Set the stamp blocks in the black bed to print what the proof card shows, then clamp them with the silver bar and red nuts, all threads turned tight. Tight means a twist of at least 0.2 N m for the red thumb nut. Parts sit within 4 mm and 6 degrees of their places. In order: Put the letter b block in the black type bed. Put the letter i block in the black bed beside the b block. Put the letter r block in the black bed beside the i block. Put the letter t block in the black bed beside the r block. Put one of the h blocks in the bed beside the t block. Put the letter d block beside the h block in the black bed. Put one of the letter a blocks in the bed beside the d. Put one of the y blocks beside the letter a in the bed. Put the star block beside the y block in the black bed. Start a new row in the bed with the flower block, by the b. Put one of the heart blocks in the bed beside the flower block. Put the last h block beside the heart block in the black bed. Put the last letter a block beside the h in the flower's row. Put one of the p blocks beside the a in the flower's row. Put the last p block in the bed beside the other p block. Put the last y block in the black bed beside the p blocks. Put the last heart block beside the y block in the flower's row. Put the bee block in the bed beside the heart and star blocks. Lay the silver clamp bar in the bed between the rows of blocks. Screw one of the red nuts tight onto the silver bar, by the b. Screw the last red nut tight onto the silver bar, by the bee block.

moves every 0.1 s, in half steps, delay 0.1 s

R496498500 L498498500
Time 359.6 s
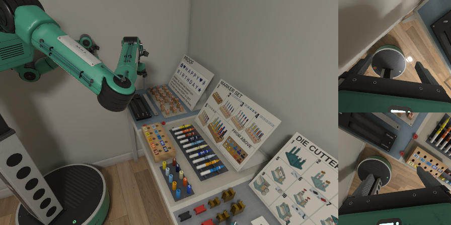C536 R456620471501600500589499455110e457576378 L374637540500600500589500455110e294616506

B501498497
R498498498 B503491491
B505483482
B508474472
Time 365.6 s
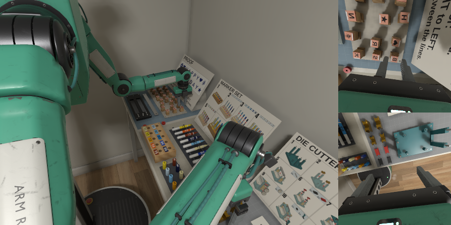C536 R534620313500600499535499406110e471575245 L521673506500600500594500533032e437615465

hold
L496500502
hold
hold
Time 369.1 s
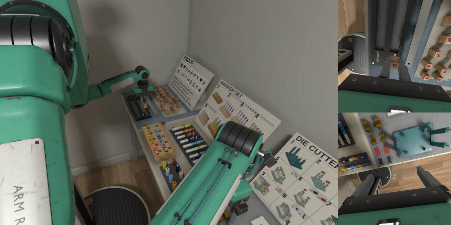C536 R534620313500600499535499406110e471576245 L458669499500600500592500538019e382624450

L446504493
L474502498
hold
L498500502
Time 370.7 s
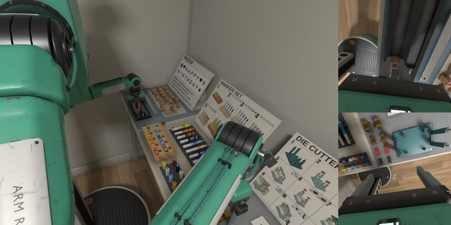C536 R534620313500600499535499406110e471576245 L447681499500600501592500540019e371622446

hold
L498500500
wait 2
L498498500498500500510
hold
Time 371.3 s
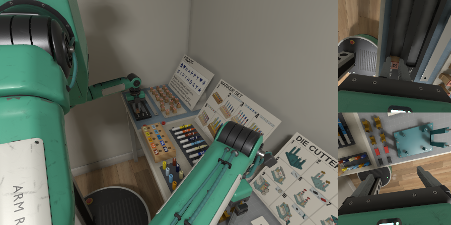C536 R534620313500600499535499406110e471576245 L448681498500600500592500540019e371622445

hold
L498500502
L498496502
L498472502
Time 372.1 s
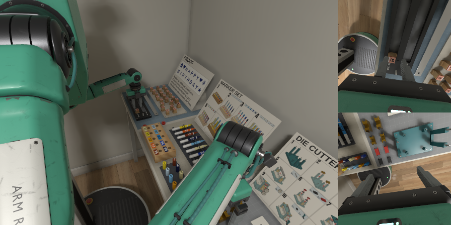C536 R534620313500600499535499406110e471576245 L451673501500600500587500550032e377623446

L569490578500426500500e619516521
L579490585500416500500e632508528
L579492587502414500500e634496530
L577496587502416500500e632484534
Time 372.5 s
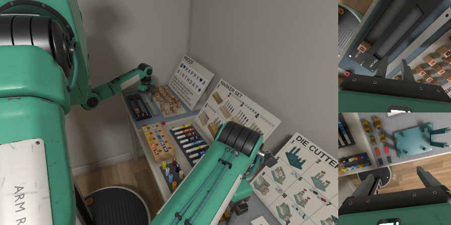C536 R534620313500600499535499406110e471576245 L465671516500600499549501587032e397626449

L575500585502416500500e625476541
L577504587502414500500e620466549
L573508585502418498500e608458554
L556506565502438498500
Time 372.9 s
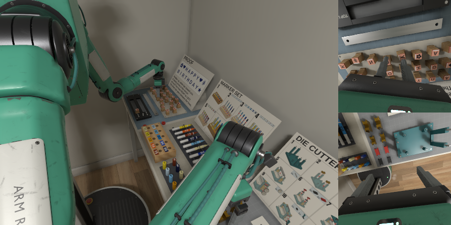C536 R534620313500600499535499406110e471576245 L483672535500600499487501599032e425620459

L534504541502460500500
L514502521502480500500
hold
hold
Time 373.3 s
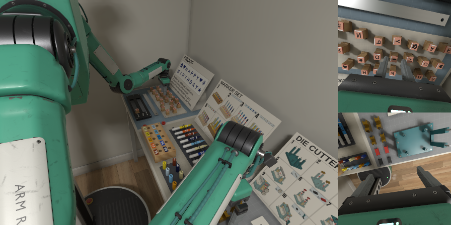C536 R534620313500600499535499406110e471575245 L490673542500600499462501592032e437614466

hold
hold
hold
L498526500
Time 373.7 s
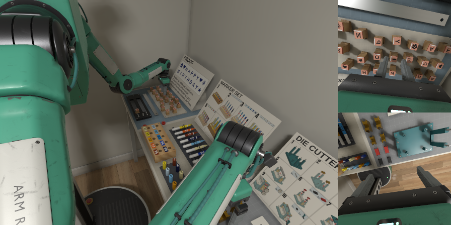C536 R534620313500600499535499406110e471575245 L490673542500600500462500592032e437614466

L500548500
L500538500
L498516502
hold
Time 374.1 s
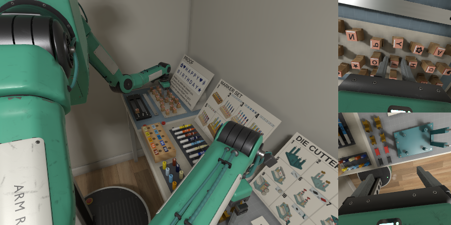C536 R534620313500600499535499406110e471575245 L491681542500600500462500593032e437614467

L498500500500500500468
hold
hold
hold
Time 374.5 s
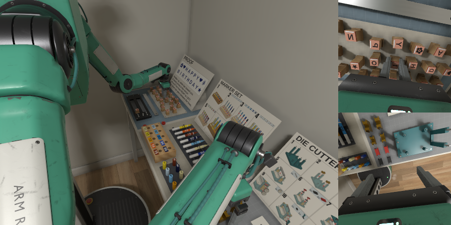C536 R534620313500600499535499406110e471575245 L491681542500600500462500593019e437614467

L498496500
L498482500
L496466500
L498452500
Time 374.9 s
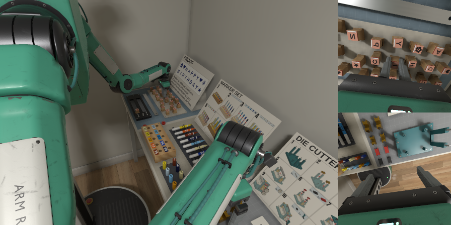C536 R534620313500600499535499406110e471575245 L491679542500600500462500593019e437614466

L496448498500502500500
L485464487500514500500
L468486473500530500500
L444494453500554500500e428534470
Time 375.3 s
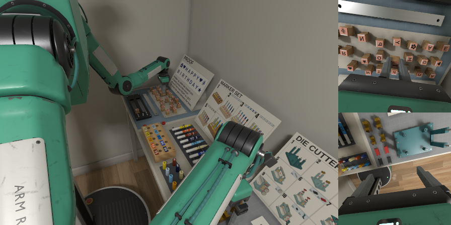C536 R534620313500600499535499406110e471575245 L488670540500600500469500595019e437615464

L423494435498574500500e399540463
L412494426498584500500e385536460
L412498424498586500500e379528465
L412502424498586502500
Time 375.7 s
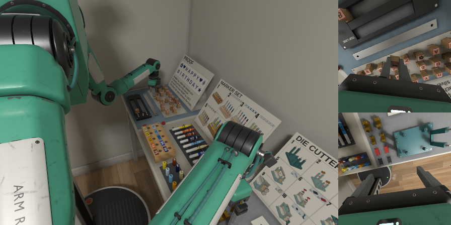C536 R534620313500600499535499406110e471575245 L470668524500600501532499595019e409624453

L412504424498586502500
L414508426498586500500
L416510430498580500500
L435508444498562500500e396484497
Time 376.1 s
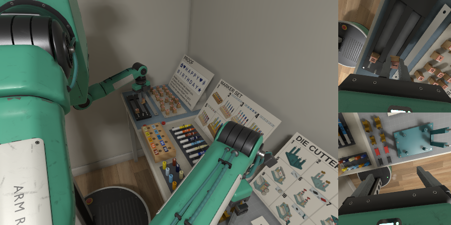C536 R534620313500600499535499406110e471576245 L451670508500600501582499557019e380624448

L457506464498542500500
L479504484498520502500
hold
L498500502
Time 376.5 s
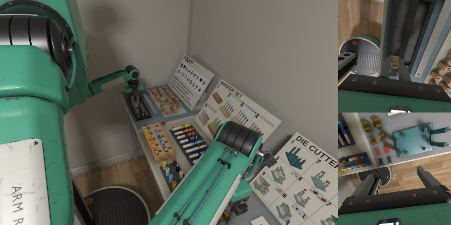C536 R534620313500600499535499406110e471576245 L446670503500600500592500539019e371622448

hold
hold
hold
L496524500
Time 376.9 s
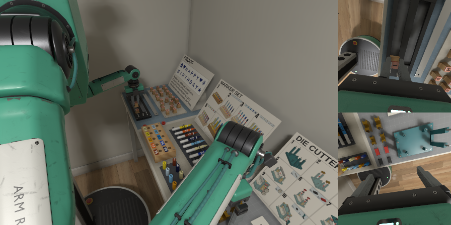C536 R534620313500600499535499406110e471576245 L446670503500600500592500540019e371622448

L496544500
L498542500
L498530500
L498518500
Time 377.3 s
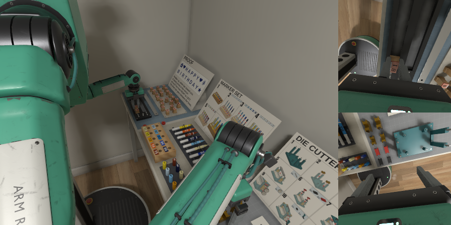C536 R534620313500600499535499406110e471576245 L445679503500600500592500540019e371622447

L496512500
L498506498
L499502494500500500500
hold
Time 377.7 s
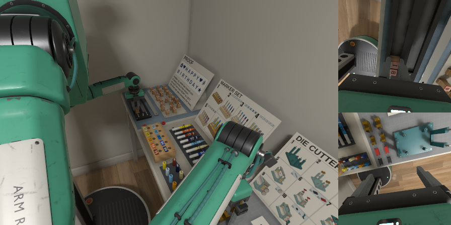C536 R534620313500600499535499406110e471576245 L446681503500600500592500540019e371622447

hold
hold
L496500498
L498500496
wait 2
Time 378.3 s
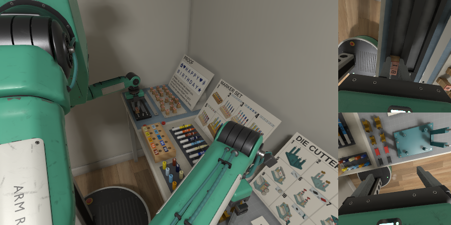C536 R534620313500600499535499406110e471576245 L446681502500600501592500540019e371622446

L496500498498500500510
hold
L498498500
L500498500
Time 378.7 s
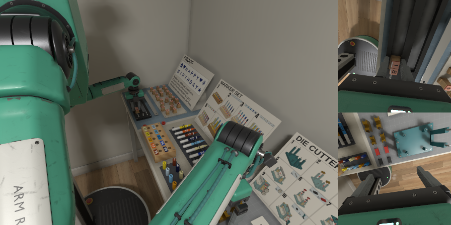C536 R534620313500600499535499406110e471576245 L445681502500600500592500540029e371622446

L500484500
L498460500
L506456503500500500503
L524472504
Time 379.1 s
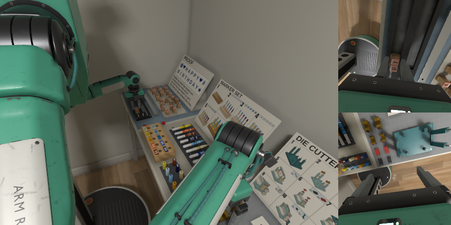C536 R534620313500600499535499406110e471576245 L446677501500600500592500540029e371622446

L553486509500502500500
L585490514500506500500
L605490515500506500500e588508544
L609492516500504500500
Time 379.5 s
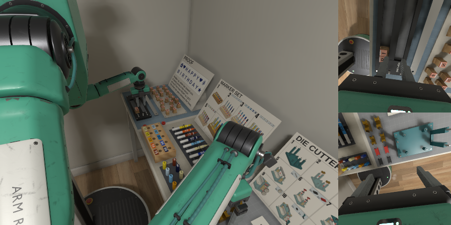C536 R534620313500600499535499406110e471576245 L458672503500600500593500538032e381624450

L607496516500504500500
L607500514500506498500
L605504515500506498500
L607506516500506500500
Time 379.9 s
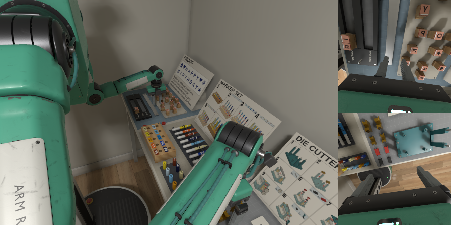C536 R534620313500600499535499406110e471576245 L483672506500600500594500534032e403624459

L593506514
L565506510502502498500
L534504505
L510500501500502498500
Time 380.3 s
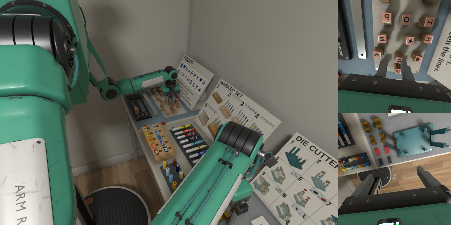C536 R534620313500600499535499406110e471575245 L503674509499600500595501531032e421620464

hold
hold
hold
hold
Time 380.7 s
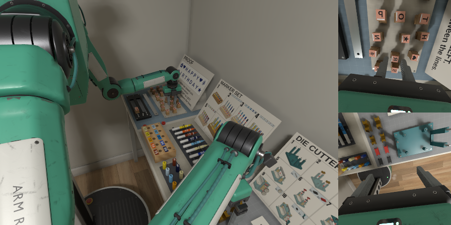C536 R534620313500600499535499406110e471575245 L504674509500600500595500530032e422620464

hold
hold
L498498500
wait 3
L498520504500498500500
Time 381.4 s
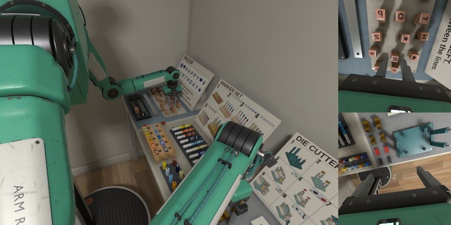C536 R534620313500600499535499406110e471575245 L505674509500600500595500530032e422620464

L497540506
L498534504
L498516502
L498504502
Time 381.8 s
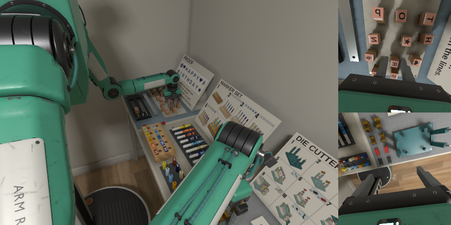C536 R534620313500600499535499406110e471575245 L504680509500600500595500531032e423620464

L498500502500500500468
hold
hold
hold
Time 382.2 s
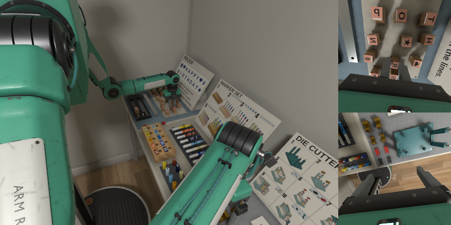C536 R534620313500600499535499406110e471575245 L505681510500600500595500531019e423620464

L498496500
L498482500e495500508
L496466500
L496454502
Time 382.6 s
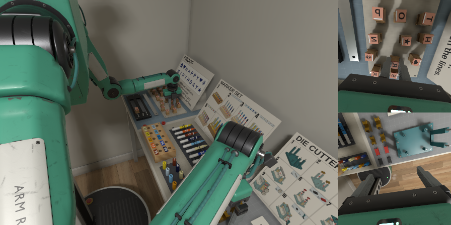C536 R534620313500600499535499406110e471576245 L504677509500600500595500531019e422620465

L494452501
L480466500
L458484500500498500500
L422492497500496500500
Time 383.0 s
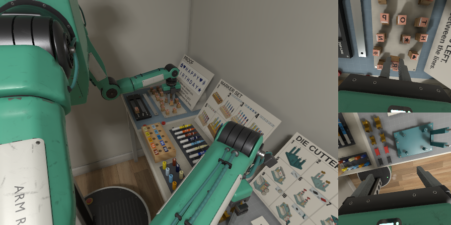C536 R534620313500600499535499406110e471576245 L500670509500600500595500532019e418621464

L394492497500496500500
L382494495498496500500
L384498496498496500500
L384502498500494500500
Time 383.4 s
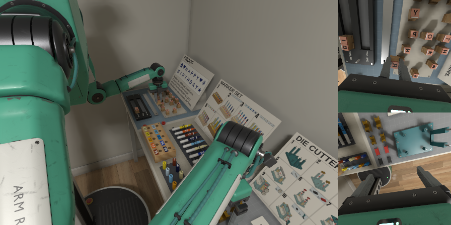C536 R534620313500600499535499406110e471576245 L476668509501600500594499535019e397624459

L386502498e404498477
L386504498498496502500e406492478
L388508498498494502500e412488472
L414508498
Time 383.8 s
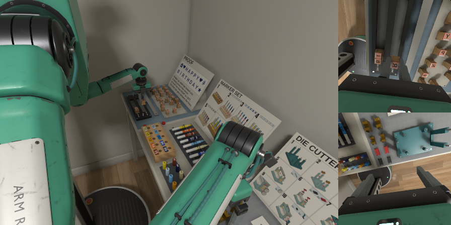C536 R534620313500600499535499406110e471576245 L451669508500600500592500539019e376623452

L446506499500498500500
L474502500
hold
hold
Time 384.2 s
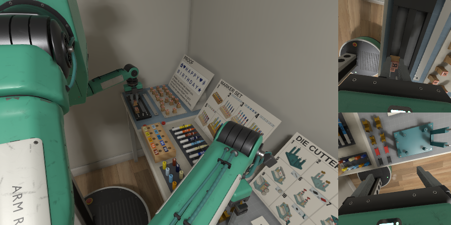C536 R534620313500600499535499406110e471576245 L443670508500600500592500540019e371622450

hold
L498524500
L498546500
L500542500
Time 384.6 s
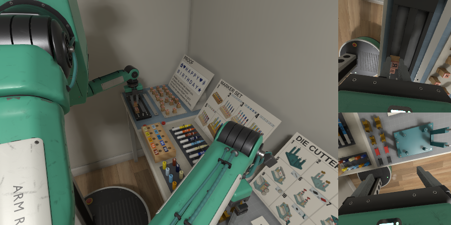C536 R534620313500600499535499406110e471576245 L443675508500600500592500540019e371622450

L500530500
L498520500
L498512500
L498506498
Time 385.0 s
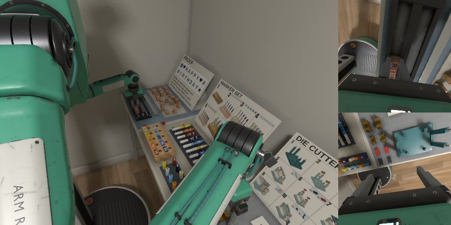C536 R534620313500600499535499406110e471576245 L444680507500600500592500540019e371622449

L498502496
L498500496
hold
hold
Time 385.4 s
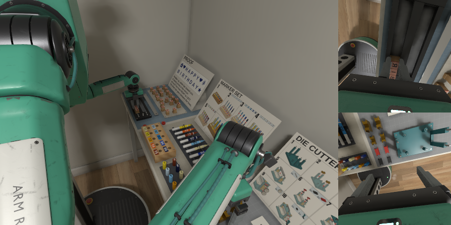C536 R534620313500600499535499406110e471576245 L444681507500600500592500540019e371622448

L498500500500500500510
hold
hold
hold
L498494502
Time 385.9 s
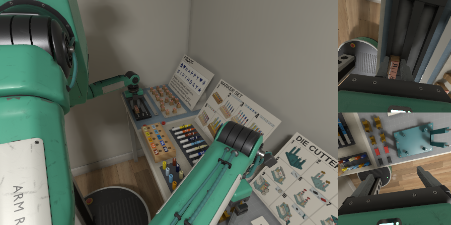C536 R534620313500600499535499406110e471576245 L444681507500600500592500540029e371622448

L498470502
L502450502500500500503
L517460510
L540482522
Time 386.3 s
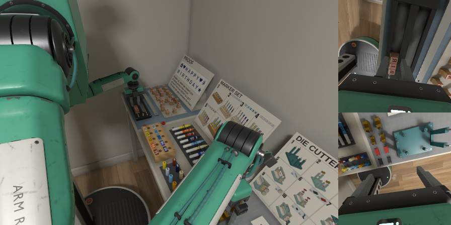C536 R534620313500600499535499406110e471576245 L445674507500600500592500540032e371622449

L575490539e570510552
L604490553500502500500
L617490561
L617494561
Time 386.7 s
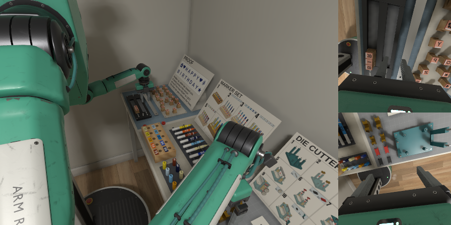C536 R534620313500600499535499406110e471576245 L467671518500600500592500539032e392624463

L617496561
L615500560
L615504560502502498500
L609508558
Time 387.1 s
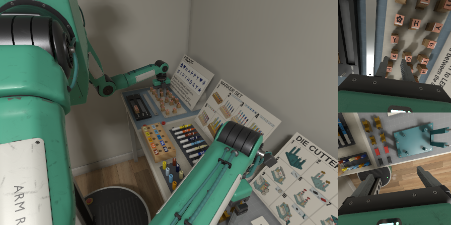C536 R534620313500600499535499406110e471576245 L490672530499600499592501539032e412620473

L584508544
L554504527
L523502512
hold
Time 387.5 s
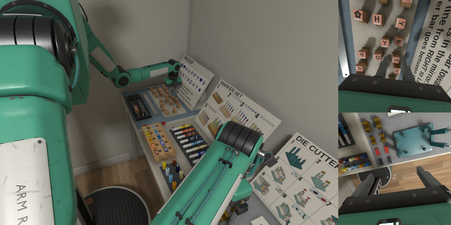C536 R534620313500600499535499406110e471576245 L507673538500600500593500538032e432611481

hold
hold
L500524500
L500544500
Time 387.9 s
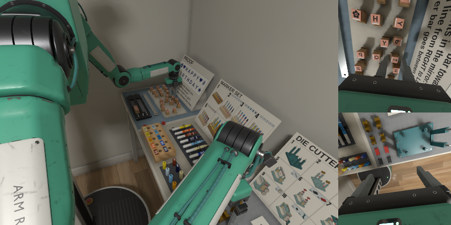C536 R534620313500600499535499406110e471575245 L507674538500600500593500538032e432611482

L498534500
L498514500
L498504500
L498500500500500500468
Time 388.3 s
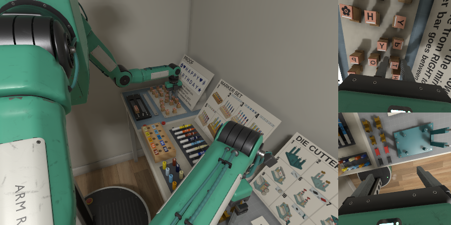C536 R534620313500600499535499406110e471576245 L507681538500600500593500538032e433610482

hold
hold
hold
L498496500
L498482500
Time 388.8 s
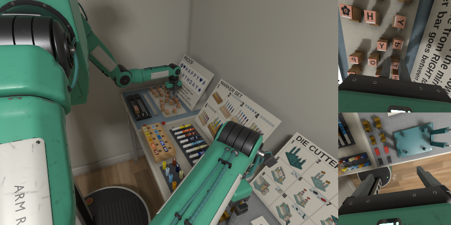C536 R534620313500600499535499406110e471576245 L507681538500600500593500538019e434610482

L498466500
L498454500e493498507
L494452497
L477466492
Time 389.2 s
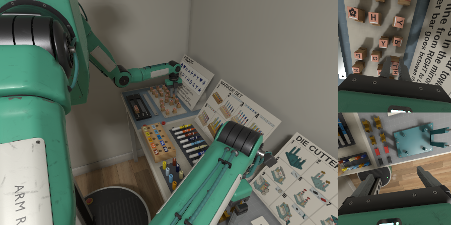C536 R534620313500600499535499406110e471575245 L507674538500600500593500538019e432611482

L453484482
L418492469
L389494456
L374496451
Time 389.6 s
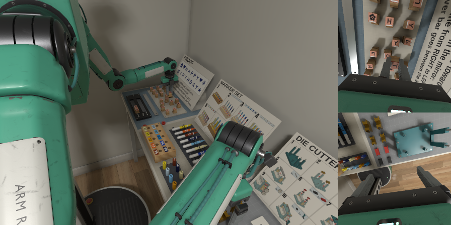C536 R534620313500600499535499406110e471575245 L494669533500600501592499538019e415618475

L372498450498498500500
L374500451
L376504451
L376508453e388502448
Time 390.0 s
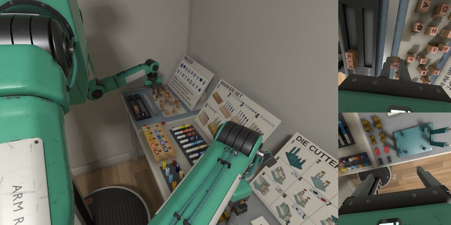C536 R534620313500600499535499406110e471575245 L470668523501600500592499539019e396623466

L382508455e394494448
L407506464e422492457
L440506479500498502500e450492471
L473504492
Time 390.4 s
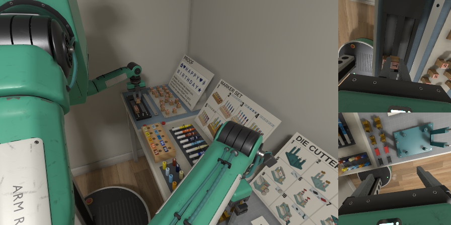C536 R534620313500600499535499406110e471576245 L445670513501600500592499539019e373622454

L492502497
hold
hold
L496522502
